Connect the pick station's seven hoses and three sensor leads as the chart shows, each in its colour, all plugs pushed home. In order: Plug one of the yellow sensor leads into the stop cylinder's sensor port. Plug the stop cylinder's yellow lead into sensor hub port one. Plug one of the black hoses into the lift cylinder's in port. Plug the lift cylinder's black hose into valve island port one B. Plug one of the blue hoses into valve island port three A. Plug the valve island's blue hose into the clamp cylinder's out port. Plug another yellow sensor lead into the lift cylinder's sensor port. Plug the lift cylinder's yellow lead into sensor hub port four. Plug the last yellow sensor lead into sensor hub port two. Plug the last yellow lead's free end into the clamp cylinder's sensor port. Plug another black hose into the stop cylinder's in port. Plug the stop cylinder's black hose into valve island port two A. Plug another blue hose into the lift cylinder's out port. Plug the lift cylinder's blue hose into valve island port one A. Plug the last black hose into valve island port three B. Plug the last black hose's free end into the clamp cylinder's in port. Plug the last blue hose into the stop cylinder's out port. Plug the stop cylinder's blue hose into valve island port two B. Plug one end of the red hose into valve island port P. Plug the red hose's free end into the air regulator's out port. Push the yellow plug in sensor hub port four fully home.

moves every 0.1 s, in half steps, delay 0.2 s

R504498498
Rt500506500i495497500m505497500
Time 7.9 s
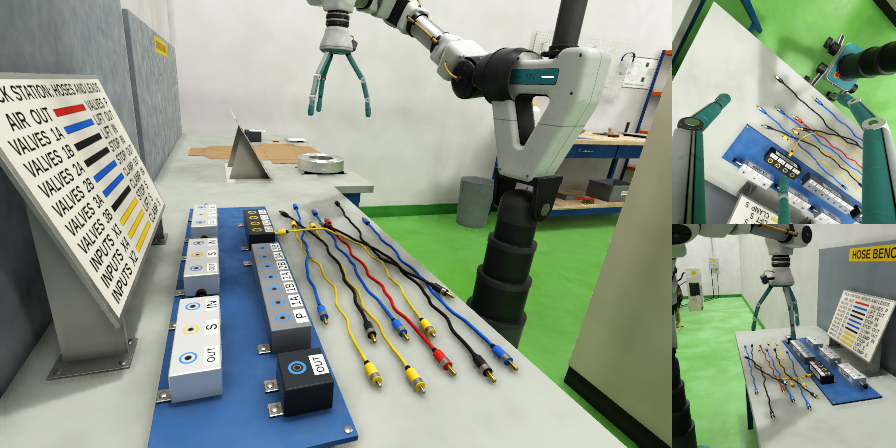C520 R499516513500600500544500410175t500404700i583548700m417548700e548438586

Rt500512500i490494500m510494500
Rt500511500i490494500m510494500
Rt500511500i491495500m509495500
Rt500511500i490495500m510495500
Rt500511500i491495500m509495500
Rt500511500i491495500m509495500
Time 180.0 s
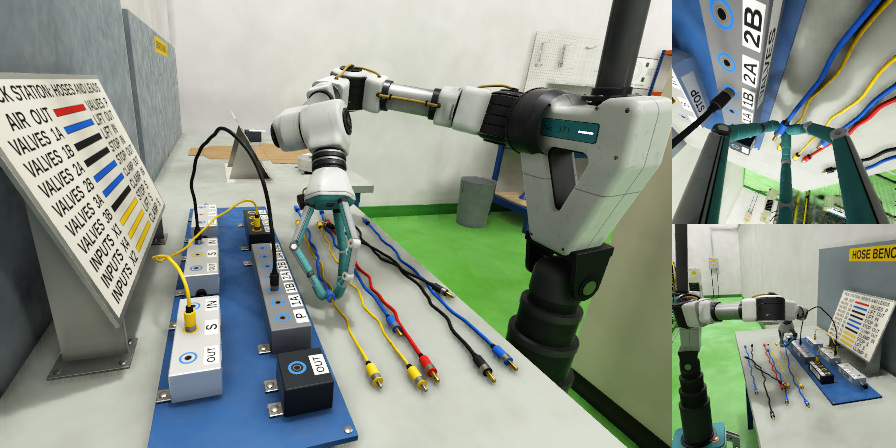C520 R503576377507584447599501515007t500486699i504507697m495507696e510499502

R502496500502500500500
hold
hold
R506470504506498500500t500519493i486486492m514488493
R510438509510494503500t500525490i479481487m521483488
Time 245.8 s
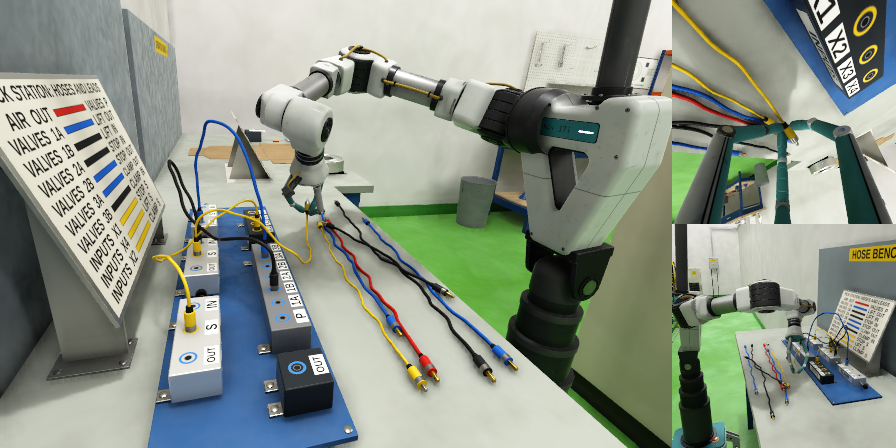C520 R488575471498579562447447566006t500493697i513509699m494500697e514489507

R484364503472506500500e549444557
R478346505462510500500e556456571
R474352509450512499500e560476581
R467384510438514501500
R465420512430516502500
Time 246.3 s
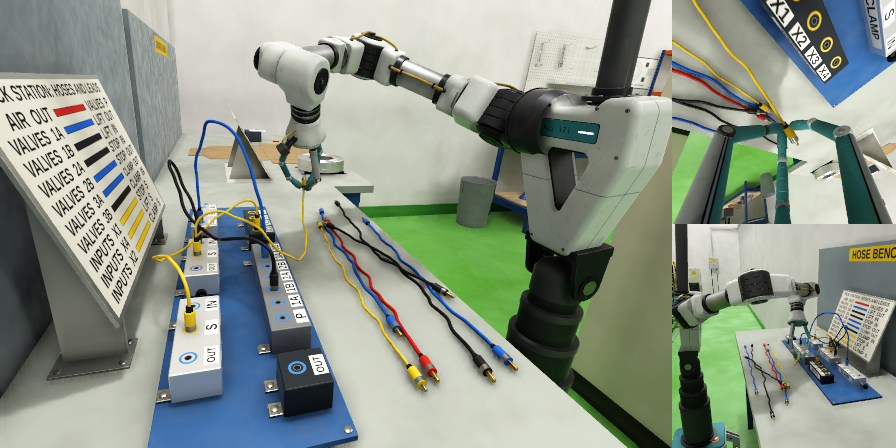C520 R485556471500587550449457575006t500493697i513509699m494500697e521480515

R463450514424518504500i481484491
R463464516419518508500
R463472516419518510500
R465480514419518512500
R465488512419518514500
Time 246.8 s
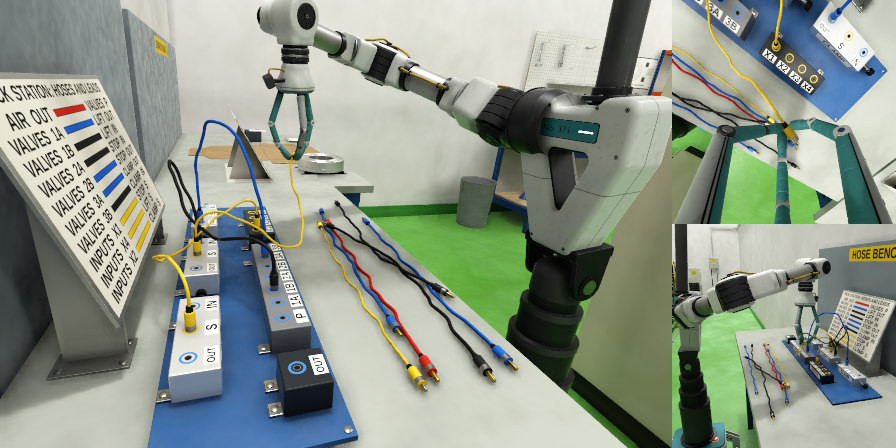C520 R478540470501600504459497591006t500493697i513509699m494500697e534485534

R467496510419518516500
R467504510419518518500
R469510510419518520500
R464528508421518522500
R458550506425520522500
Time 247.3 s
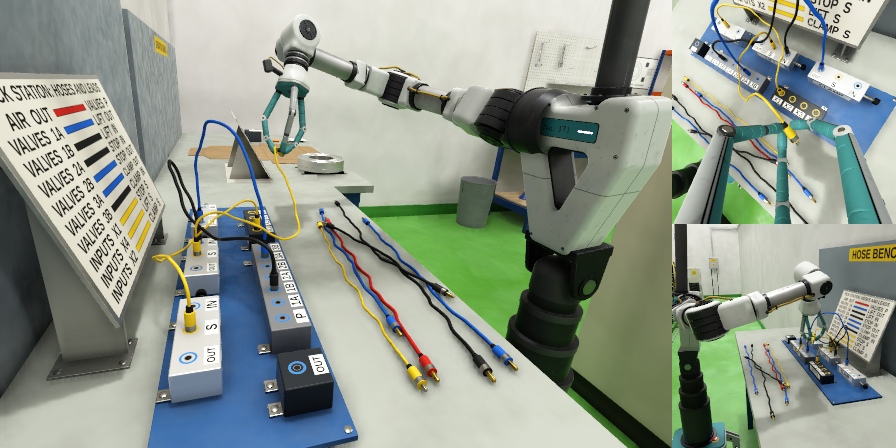C520 R470538469489586451468544584006t500493697i513509699m494500697e550501551

R448586501437518521500
R442616499449514517500
R446628499465512512500
R458622498475508509500
R474596499486506505500t500512495i479486491
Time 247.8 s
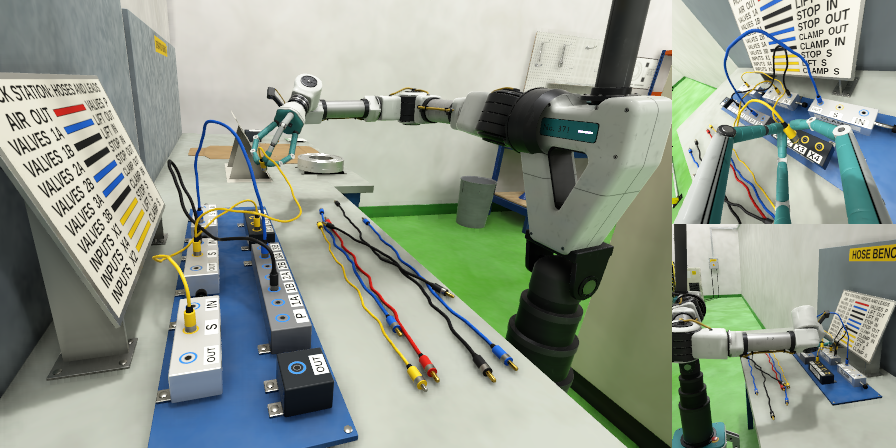C520 R459547468472551419467575558006t500493697i513509699m494500697e564513558

R486570497492504504500
R494540498
hold
R502504498500502502500
hold
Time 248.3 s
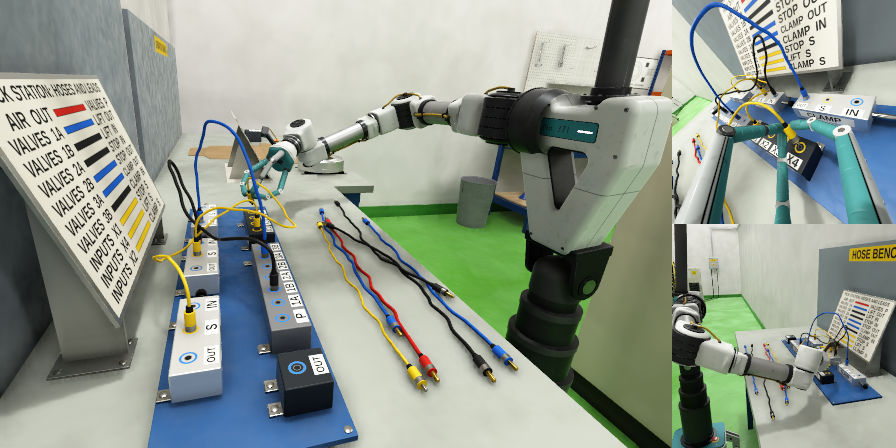C520 R453565468467540414466580550006t500494697i513509699m494501697e561515557

R504498498
hold
hold
R502500496500500496500
R502504494498498492500
R500508492499498490500
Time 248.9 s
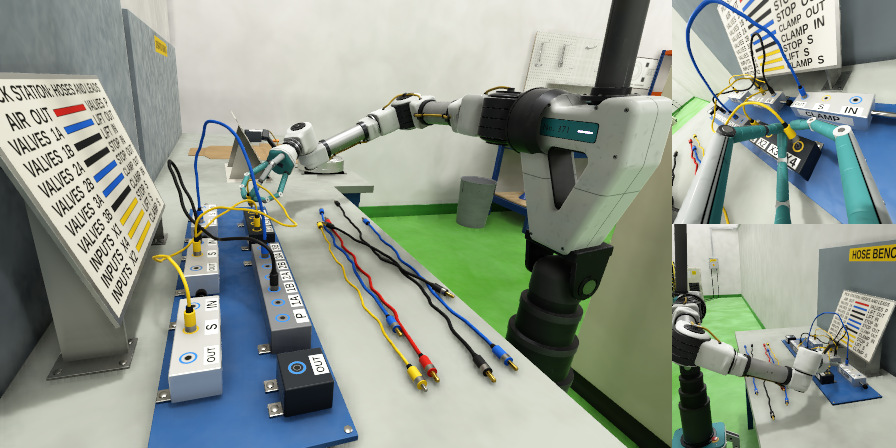C520 R452567468466540415466579550006t500494697i513509699m494501697e561515557

R500508494499500490500
hold
R502500496500500496500
hold
hold
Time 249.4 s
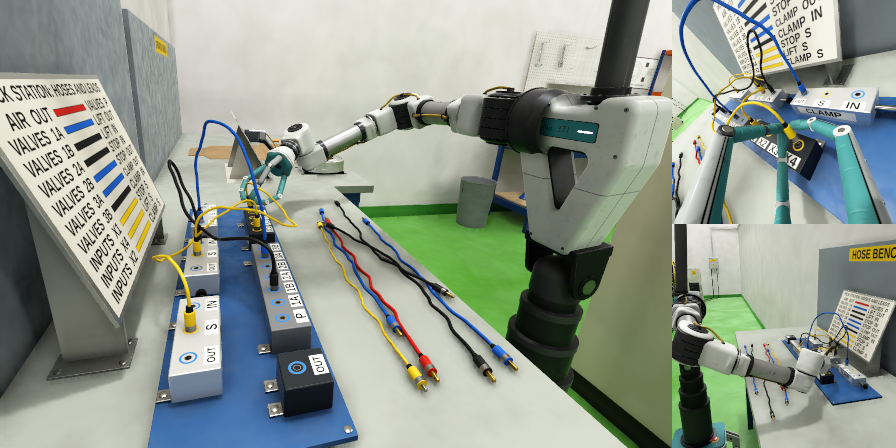C520 R452568467469541414470582550006t500494697i513509699m494501697e559515556

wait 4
R504496498
hold
hold
hold
R502498496
R504500494
R504502494
R504504494
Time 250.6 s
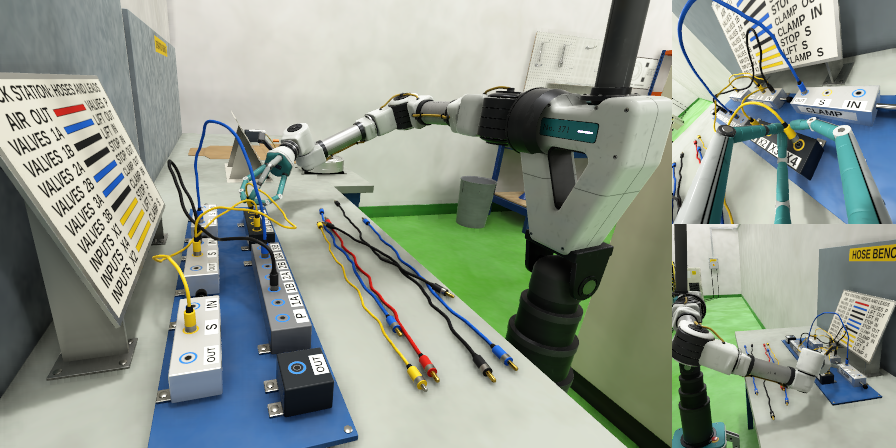C520 R452568467469541414471582550006t500494697i513509699m494501697e558515556

hold
R502502496
R504502500
R506502502
R506502506
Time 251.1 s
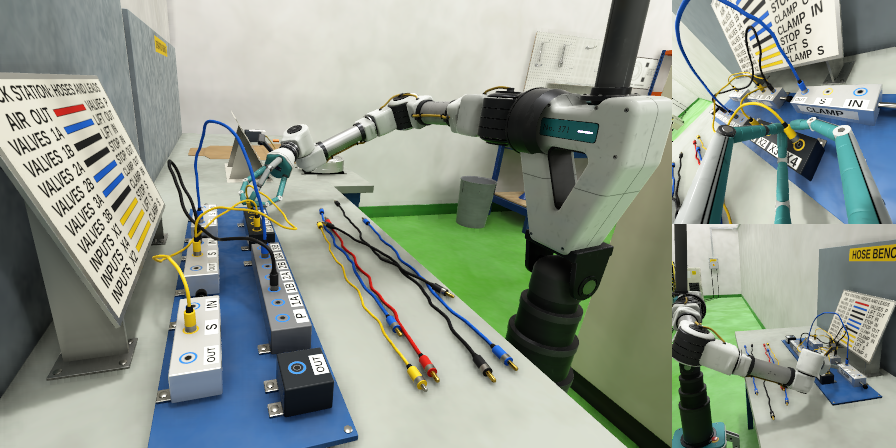C520 R452569466469541414471582550006t500494697i513509700m494501697e558515556

R506504508
hold
Ri478487491m514497495
hold
hold
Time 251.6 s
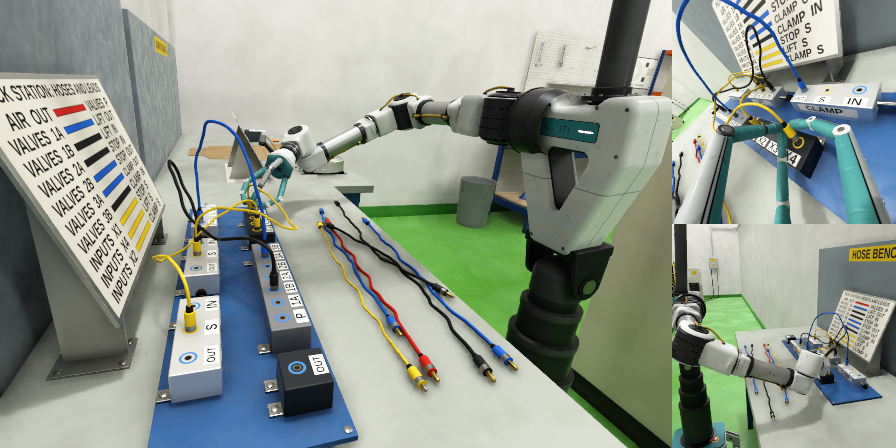C520 R453570467470541414471582549007t500492697i514507700m494500696e558515556

Ri477489491m513497495
R504502504502500498500t500515494i475487489m516496493
R504500506508500496500i474487489m516495493
R505498510516500493500
R503498514523500491500
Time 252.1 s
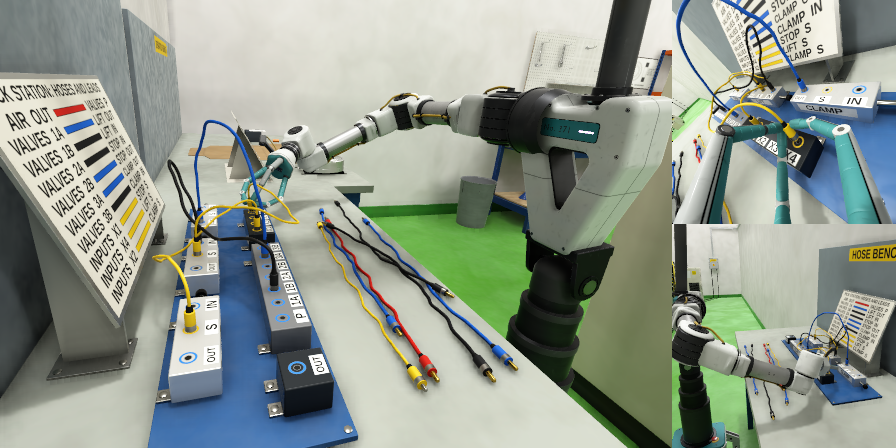C520 R453570467470541414471582549006t500492697i514508700m494500696e558515556

R503498516525500491500
hold
hold
Ri473488489m515495494
hold
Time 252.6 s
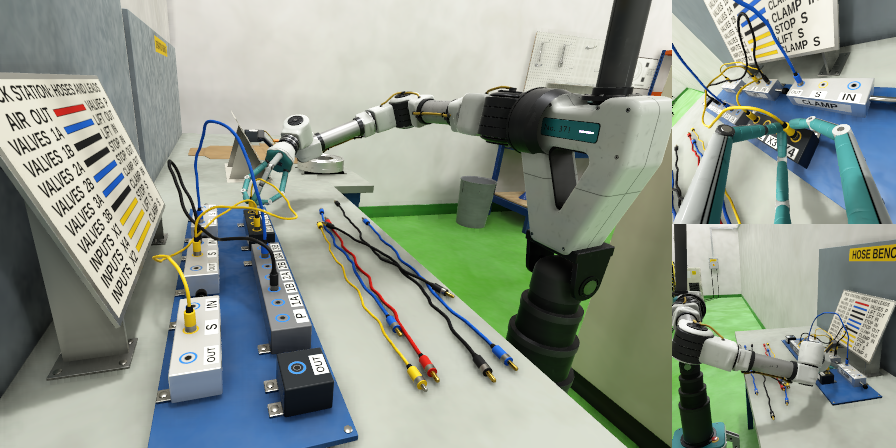C520 R454570469472552419474577558006t500492697i514507700m495500696e558514556

hold
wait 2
R504506502502500498500t500517493i471486487m518494492
R504510502504500498500t500519492i469485486m520493491
R502512502
R502514502506500498500m522491490
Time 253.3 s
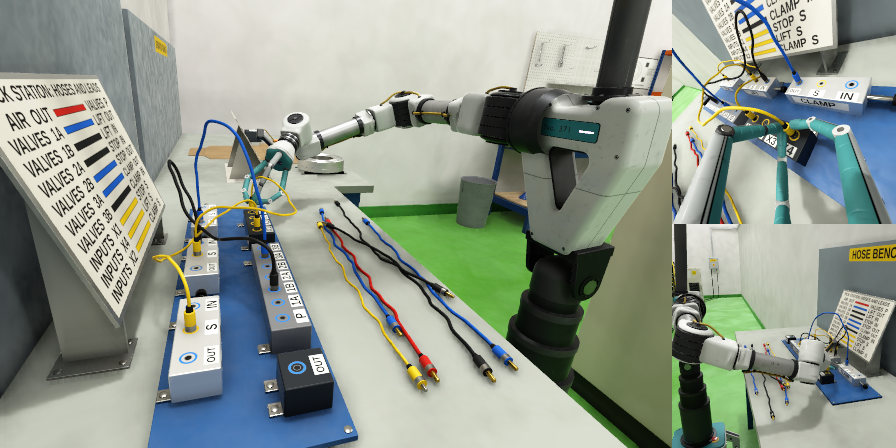C520 R454570470472553420474576559006t500493697i513508700m494499696e558514556

R502516502
R504518504506500496500
Ri469487486
hold
R502514502
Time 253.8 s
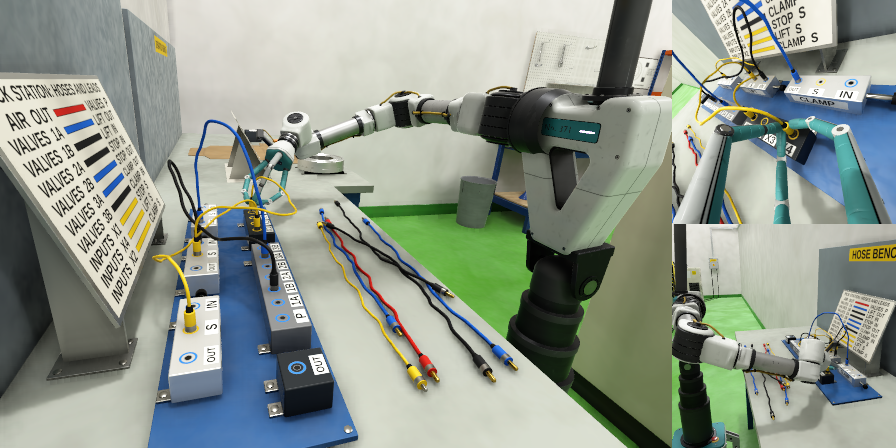C520 R454571470473555421475575561007t500491697i514506699m495498696e558514556

Ri468489486m521493489
hold
hold
R502510502t500521492i467488485m523492489
R502512502
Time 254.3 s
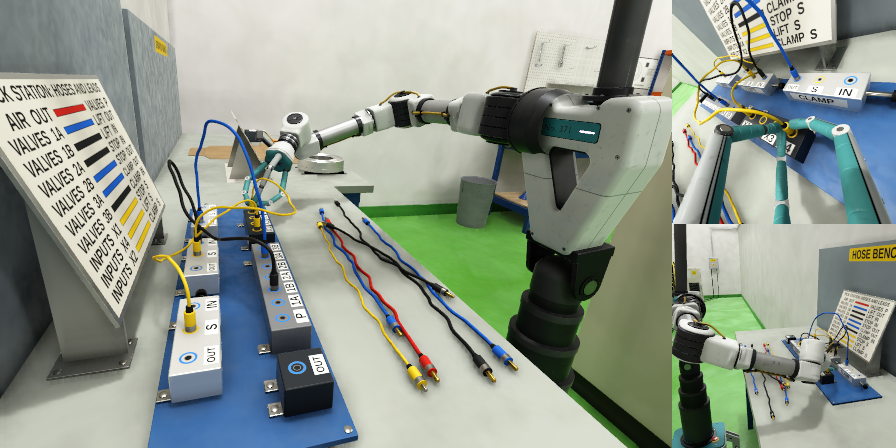C520 R454571470473555421475575561006t500491697i513507699m495498696e557514555

hold
R502514502
hold
hold
R502506502t500516494i474491489m518494491
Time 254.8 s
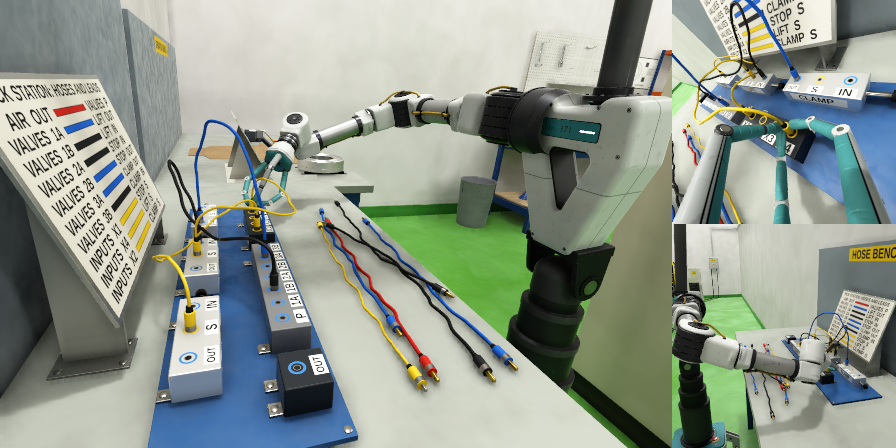C520 R454572470473555421475575561006t500491697i513507699m495498696e557514555

R502498502t500505498i491497497m506498497
R502496504t500499500i501500500m499500500
R504492506t500499500i501501500m499501500
R507486514t500499500i501501500m498501500
R511478523t500499500i502501500m498502500
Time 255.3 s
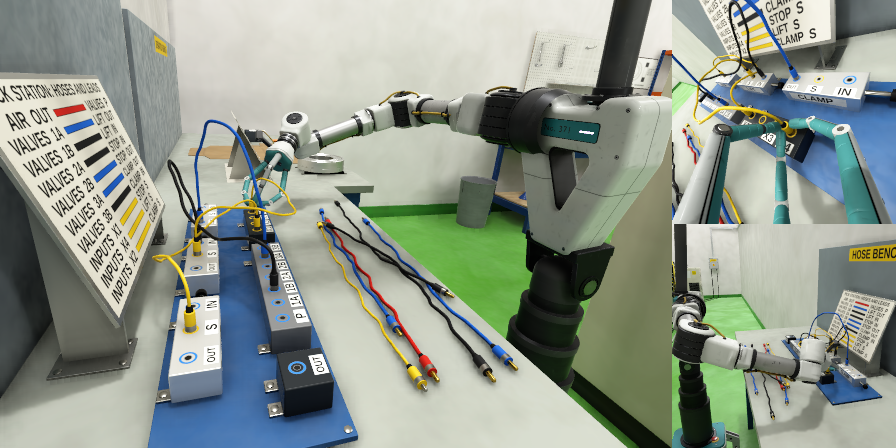C520 R454572470473556421475575562009t500489697i514507700m494498696e557514555

R514466531t500495500i505503500m494505501
R516456537t500495501i501501500m493507502
R519446551t500490502i504504500m489510502
R524440567t500486502i508506500m487511502
R530430582508498498500t500484501i512507500m486510501
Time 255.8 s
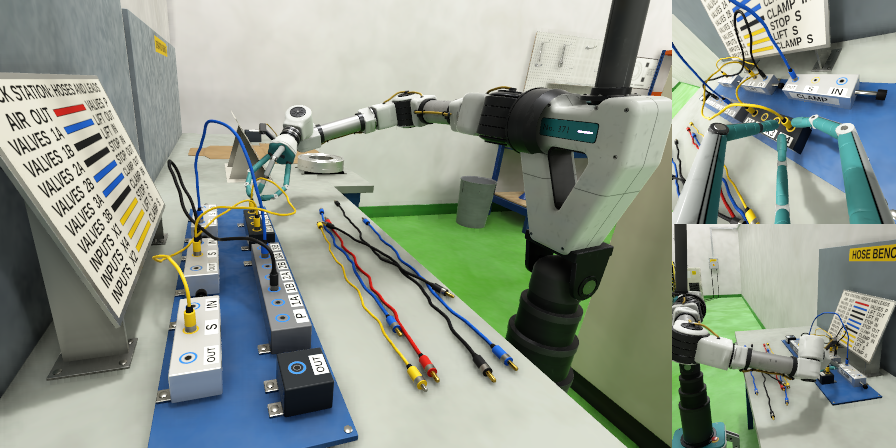C520 R455567476473556422476575562021t500483698i518509700m486505698e561514557

R533422592516498495500t500490500
R535410598531496488500t500496500m495503500
R535406594543494484500t500504500i496498500m503499500
R541424558547488484500t500510500i490495500m509495500
R547452513545480486500t500512500i489494500m510495500
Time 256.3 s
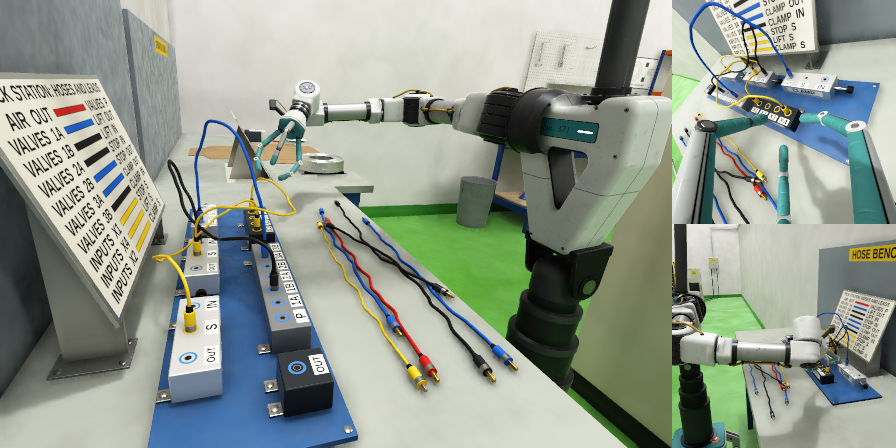C520 R461553494476564427477569569055t500466699i530517700m471516699e568513560

R560476465549468489500t500506500i495497500m505497500
R573486438555458491500t500507498i491495497m508495498
R584492422560452493500t500502500i498499500m501499500
R590498421564450497500t500503499i496498499m503499499
R590530425560452501500t500511497i487492496m513493496
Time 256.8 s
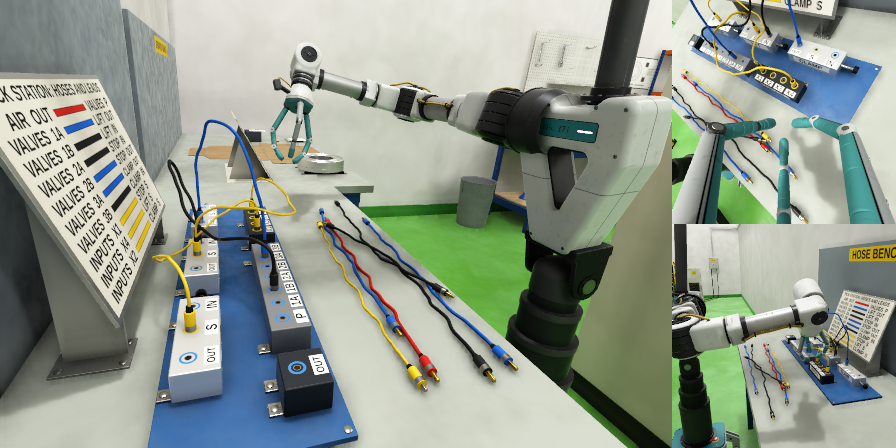C520 R473546494493586450468545583024t500481698i515509698m484509698e561509557

R586566431556456503500t500500501i499499500m501500500
R577602438548460505500t500507499i491495498m509495498
R567620446542466506500t500495502i508505503m493504503
R552620459530474506500e482502491
R538608470520482505500e486500493
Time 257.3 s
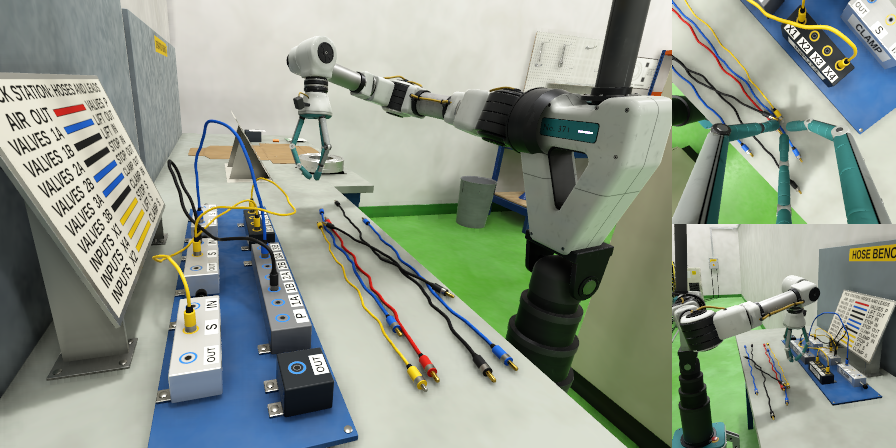C520 R490558483502599487442511580007t500488698i507504697m492505697e552506552

R523584483510490503500
R515564491
R506538496502498500500
hold
hold
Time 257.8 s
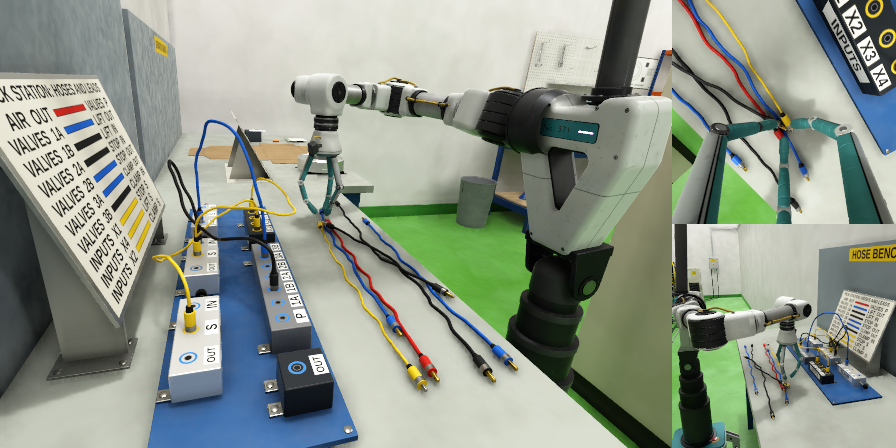C520 R496577478500600500433501575023t500482699i516509699m484509699e548506550

hold
hold
R505498484514500505500
R508500470528500507500
R509502452545502512500
R509504442553502513500
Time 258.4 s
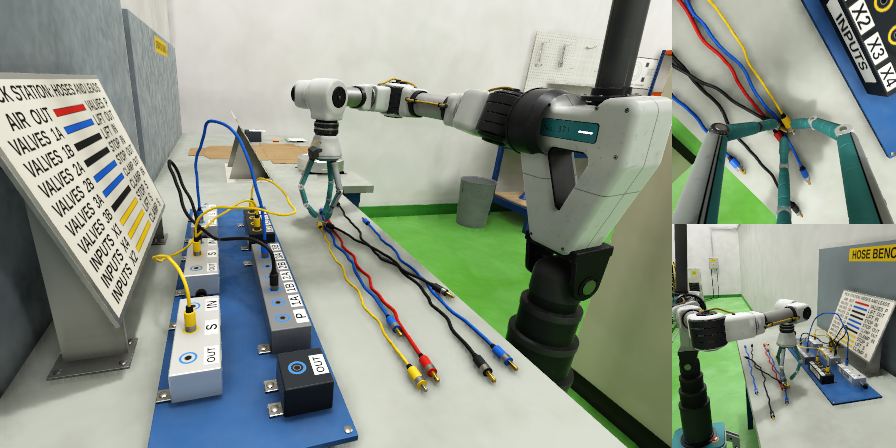C520 R496579479500600501433499575023t500482699i516509699m484509699e548507550

R511508439559502513500
R511514443555502513500
R508520460542502510500
R507526478
R504524494
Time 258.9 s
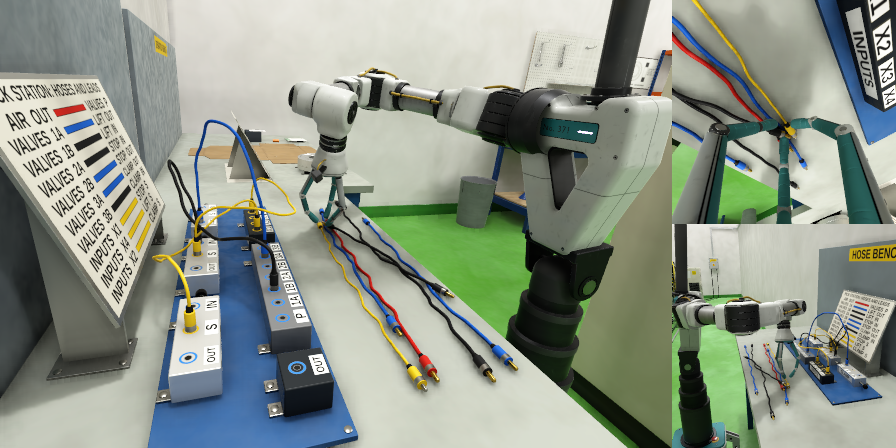C520 R497580471493593535435469570023t500482699i516509699m484509699e525501529

R502520498
R492512498
R484506495
R478500493e496492492
R474498493e495496488
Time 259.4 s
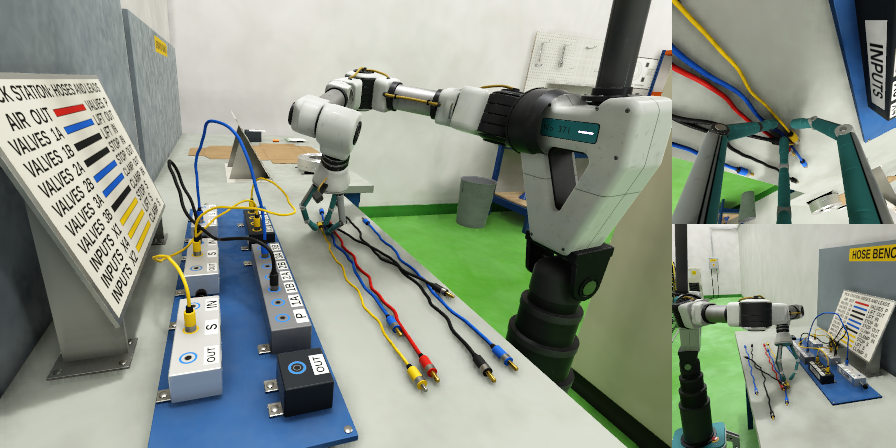C520 R497585469491589544436461566023t500482699i516509699m484509699e519501522

R474496493e495496488
R474498493
R474498493
R476496493
R484488495
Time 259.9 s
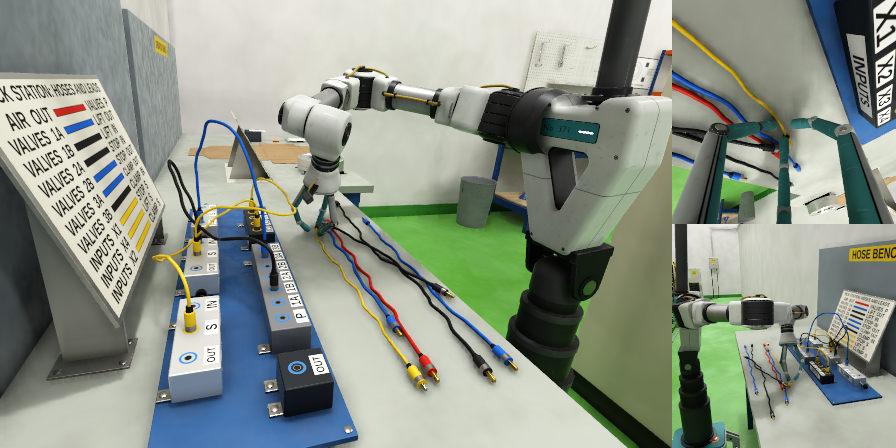C520 R492585467491589544436461567023t500482699i516509699m484509699e518501519

R494478498
R502466508490500499500
R505462520478500497500
R504468538460500492500
R503478552449500489500
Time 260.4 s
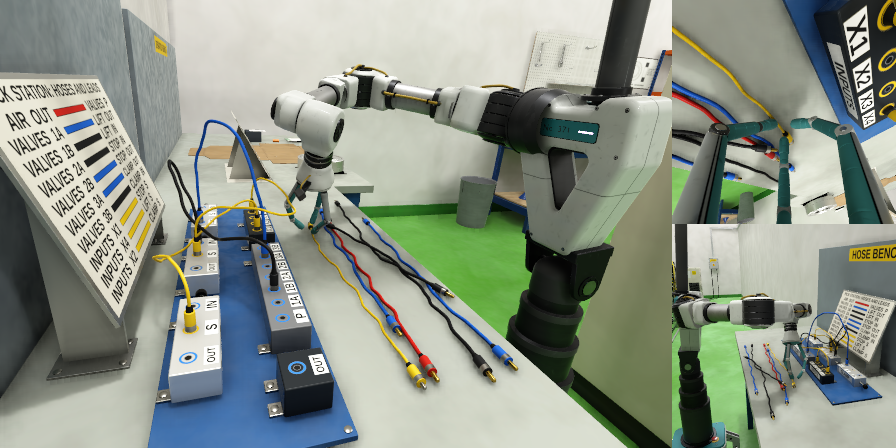C520 R488583467491590543436462567023t500482699i516509699m484509699e518500519

R501488554445500489500
R499492548449500489500
R500494536460500492500
R501494526470500494500
hold
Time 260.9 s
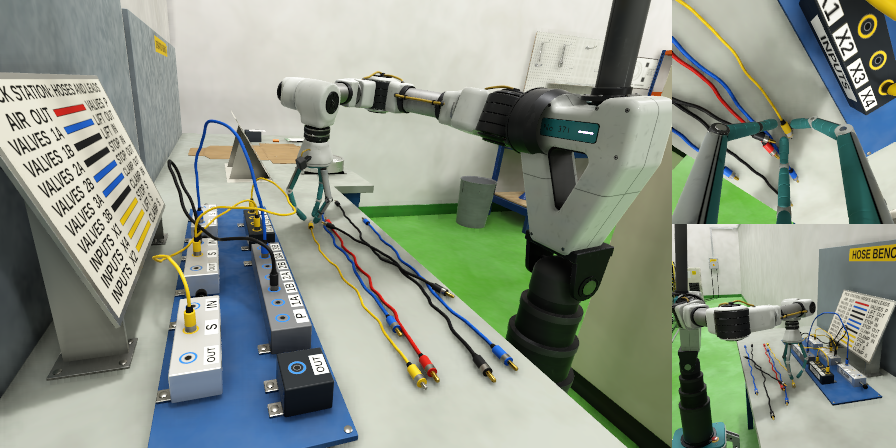C520 R489580474497599513435488575023t500482699i516509699m484509699e536504541

R502496506
hold
hold
hold
hold
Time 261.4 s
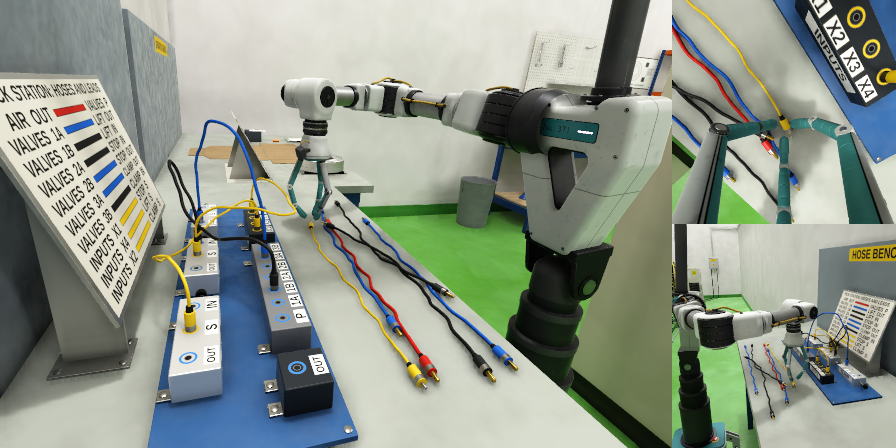C520 R489579477500600500435500576023t500482699i516509699m484509699e543506547

hold
hold
R504500498
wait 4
R504506498500504500500
R506514498500510500500
R508524498500512500500
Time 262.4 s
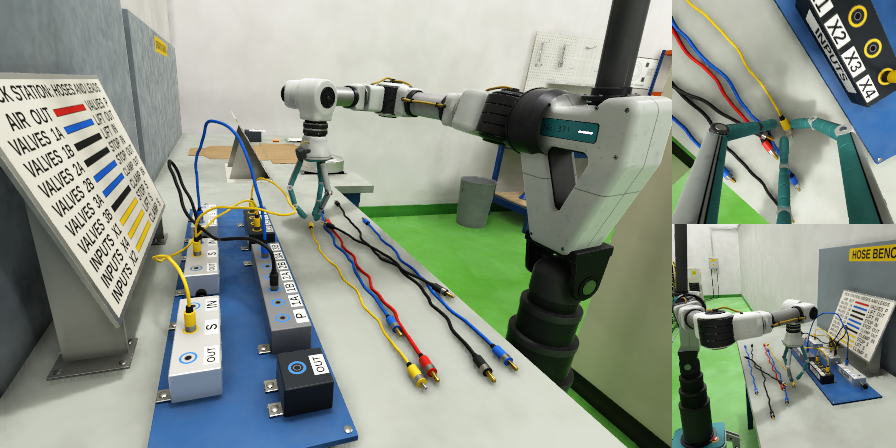C520 R489580477500600500435500576023t500482699i516509699m484509699e543507547

R508528498500512500500
R506528498
R504524498
R502518500
R502514500
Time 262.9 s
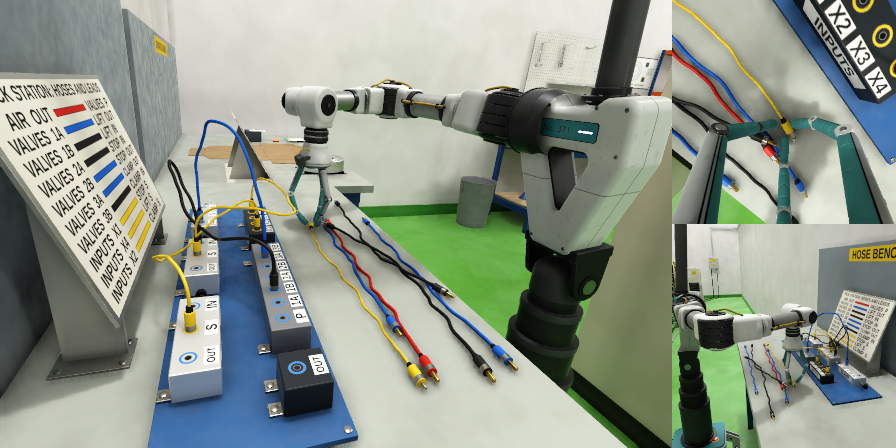C520 R490584477500600500440500580023t500482699i516509699m484509699e544508547

hold
R502502498
hold
hold
Rt500504500i496498500m504498500
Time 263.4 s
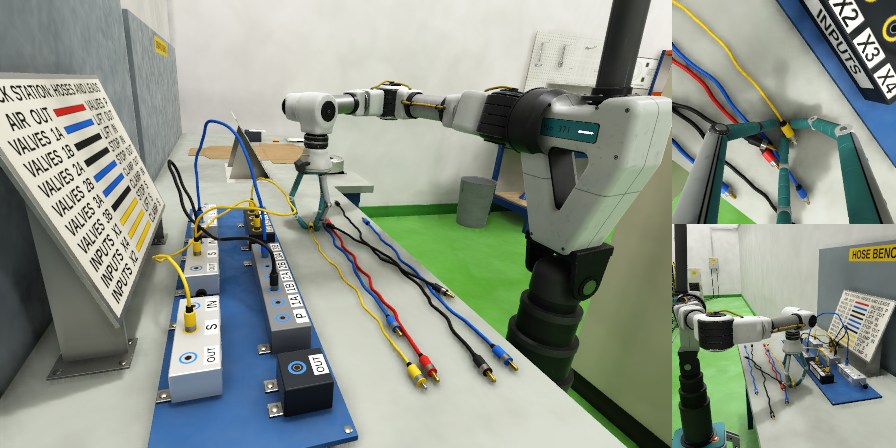C520 R490587477500600500440500580023t500482699i516509699m484509699e544508547

hold
Rt500504500i496497500m504498500
Rt500504500i501500500m499500500
Rt500505500m499500500
Rt500503499i495497499m505497499
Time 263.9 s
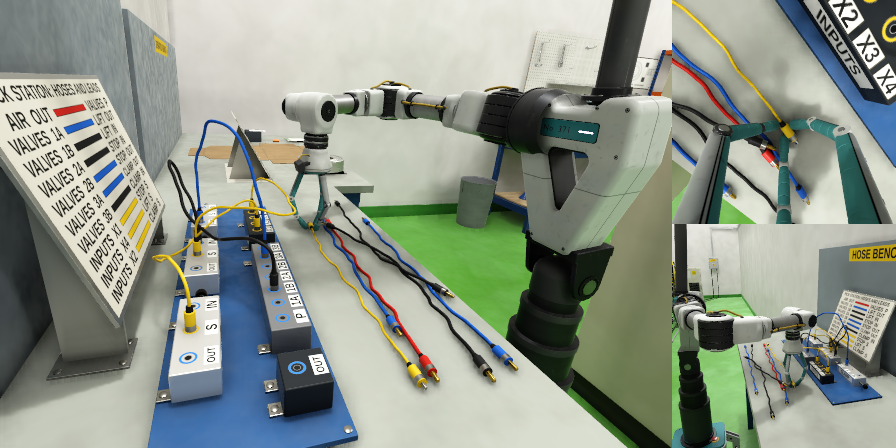C520 R490587477500600500440500580018t500486699i514508699m486508699e544508547

Rt500507497i486491495m514492495
Rt500512495i478487491m520489492
R504500496508500500500t500513495i477487491m518493493
R504498492524500503500i479488492m513500496e462484468
R505498488538500504500i480487492m513502497
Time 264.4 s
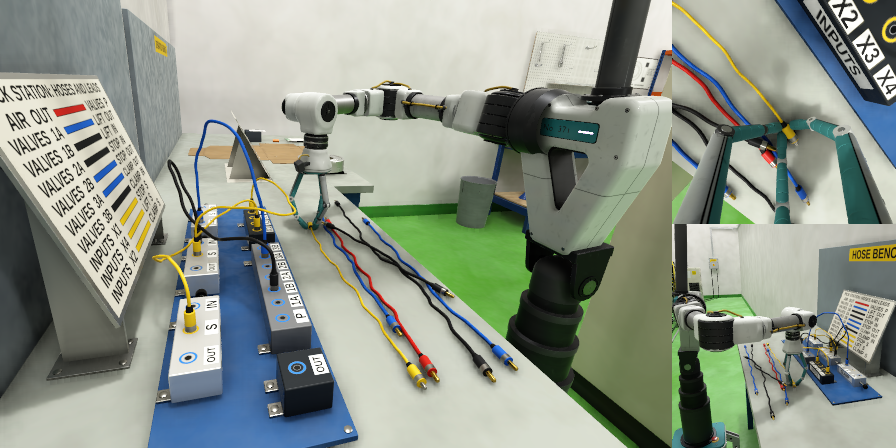C520 R490587476500600500440500580008t500491698i513508699m493500696e544508547

R505498486548500505500i480486491m514502496
R505498484552500507500i481485491
R505498486554500507500t500509496m515502495
R503500484554500507500
R503500486554500507500i480484491m515503496e423478396
